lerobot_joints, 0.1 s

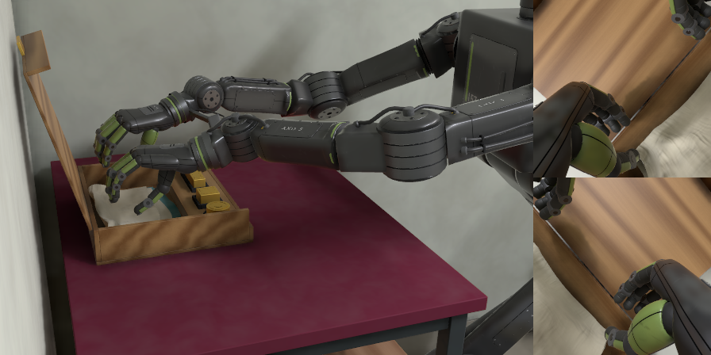R joints 62 19 -43 55 44 -30 -8, 775 -148 85, 56 8 -83, 74 42 53, 30, tips 15 25 124, 21 69 126, 4 69 125, -12 70 122, -27 71 110. L joints 81 10 -92 58 13 -45 72, 754 27 82, 56 7 -83, -82 20 -54, 29, tips 15 -25 124, 21 -69 126, 4 -69 126, -13 -69 121, -28 -71 109. Torso joints 331. Base. Camera 739 1093 546, -19 -91 -37, -98 20 1
{"right_j1.pos": 61.6, "right_j2.pos": 18.9, "right_j3.pos": -43.3, "right_j4.pos": 55.2, "right_j5.pos": 44.1, "right_j6.pos": -30.2, "right_j7.pos": -8.1, "right_grip.pos": 31, "right_thumb_x.pos": 14.8, "right_thumb_y.pos": 24.7, "right_thumb_z.pos": 124.2, "right_index_x.pos": 21.5, "right_index_y.pos": 69.5, "right_index_z.pos": 125.7, "right_middle_x.pos": 4.1, "right_middle_y.pos": 69.1, "right_middle_z.pos": 125.5, "right_ring_x.pos": -12.4, "right_ring_y.pos": 69.8, "right_ring_z.pos": 121.7, "right_little_x.pos": -27.1, "right_little_y.pos": 71.1, "right_little_z.pos": 109.6, "left_j1.pos": 80.6, "left_j2.pos": 10.0, "left_j3.pos": -92.5, "left_j4.pos": 58.1, "left_j5.pos": 13.5, "left_j6.pos": -44.6, "left_j7.pos": 71.8, "left_grip.pos": 31, "left_thumb_x.pos": 15.0, "left_thumb_y.pos": -24.8, "left_thumb_z.pos": 124.4, "left_index_x.pos": 21.0, "left_index_y.pos": -69.3, "left_index_z.pos": 125.8, "left_middle_x.pos": 4.2, "left_middle_y.pos": -69.1, "left_middle_z.pos": 125.7, "left_ring_x.pos": -12.5, "left_ring_y.pos": -69.4, "left_ring_z.pos": 121.5, "left_little_x.pos": -28.0, "left_little_y.pos": -71.1, "left_little_z.pos": 109.1, "t1.pos": 330.7, "forward.pos": 0.0, "left.pos": 0.0, "turn_left.pos": 0.0}

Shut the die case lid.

{"right_j1.pos": 62.6, "right_j2.pos": 21.9, "right_j3.pos": -42.2, "right_j4.pos": 65.0, "right_j5.pos": 41.0, "right_j6.pos": -41.3, "right_j7.pos": -0.9, "right_grip.pos": 31, "right_thumb_x.pos": 15.0, "right_thumb_y.pos": 24.3, "right_thumb_z.pos": 124.2, "right_index_x.pos": 21.4, "right_index_y.pos": 69.7, "right_index_z.pos": 125.7, "right_middle_x.pos": 4.1, "right_middle_y.pos": 69.3, "right_middle_z.pos": 125.4, "right_ring_x.pos": -12.3, "right_ring_y.pos": 70.0, "right_ring_z.pos": 121.6, "right_little_x.pos": -27.0, "right_little_y.pos": 71.4, "right_little_z.pos": 109.6, "left_j1.pos": 84.8, "left_j2.pos": 13.8, "left_j3.pos": -91.6, "left_j4.pos": 67.9, "left_j5.pos": 22.6, "left_j6.pos": -51.6, "left_j7.pos": 67.2, "left_grip.pos": 31, "left_thumb_x.pos": 15.2, "left_thumb_y.pos": -24.5, "left_thumb_z.pos": 124.4, "left_index_x.pos": 21.0, "left_index_y.pos": -69.5, "left_index_z.pos": 125.8, "left_middle_x.pos": 4.2, "left_middle_y.pos": -69.3, "left_middle_z.pos": 125.6, "left_ring_x.pos": -12.5, "left_ring_y.pos": -69.5, "left_ring_z.pos": 121.4, "left_little_x.pos": -28.0, "left_little_y.pos": -71.4, "left_little_z.pos": 109.1, "t1.pos": 333.1, "forward.pos": 0.0, "left.pos": 0.1, "turn_left.pos": 0.0}
